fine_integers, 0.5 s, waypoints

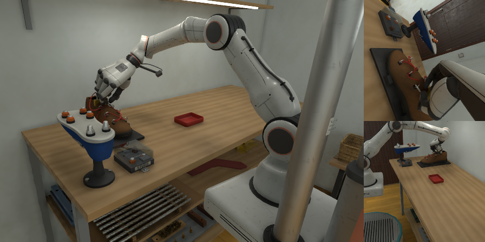R 731 269 113, 38 31 -87, -52 85 8, 1, tips 24 50 155, 25 84 156, 9 62 103, -14 57 92, -30 56 80. Base. Camera -253 597 445, 75 -55 -37, -58 -82 4
73137,26860,11258,-6914,25678,2827,127,2416,5015,15495,2540,8392,15647,884,6151,10302,-1402,5690,9161,-3048,5587,8003,0,0,0

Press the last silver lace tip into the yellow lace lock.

73178,25691,10863,-4643,26842,6436,242,2408,4909,15521,2539,8462,15664,863,6169,10527,-1407,5676,9415,-2977,5586,8459,8,0,1
